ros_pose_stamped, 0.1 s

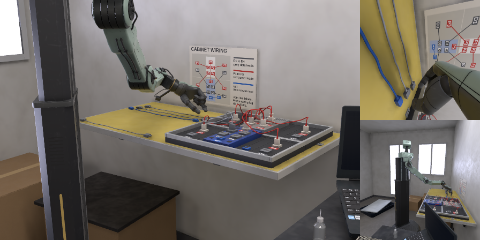R 483 572 52, 48 -58 -65, 77 64 0, 19, tips 19 29 148, 20 84 150, 8 52 89, -14 48 80. Base. Camera 61 -1481 531, 15 96 -24, 99 -16 -2
pose: {position: {x: 0.4833, y: 0.5719, z: 0.0524}, orientation: {x: 0.386, y: 0.824, z: -0.177, w: 0.376}}
gripper: {position: 0.0192}
thumb: {thumb_x: 0.0194, thumb_y: 0.0294, thumb_z: 0.1484}
index: {index_x: 0.0203, index_y: 0.0837, index_z: 0.1503}
middle: {middle_x: 0.0082, middle_y: 0.0519, middle_z: 0.0893}
ring: {ring_x: -0.0136, ring_y: 0.0483, ring_z: 0.0798}
base: {forward: 0.0000, left: 0.0000, turn_left: 0.000}

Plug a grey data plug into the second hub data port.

pose: {position: {x: 0.4831, y: 0.5712, z: 0.0442}, orientation: {x: 0.386, y: 0.824, z: -0.176, w: 0.377}}
gripper: {position: 0.0189}
thumb: {thumb_x: 0.0193, thumb_y: 0.0300, thumb_z: 0.1483}
index: {index_x: 0.0196, index_y: 0.0833, index_z: 0.1502}
middle: {middle_x: 0.0082, middle_y: 0.0518, middle_z: 0.0893}
ring: {ring_x: -0.0136, ring_y: 0.0483, ring_z: 0.0799}
base: {forward: 0.0001, left: 0.0000, turn_left: 0.000}
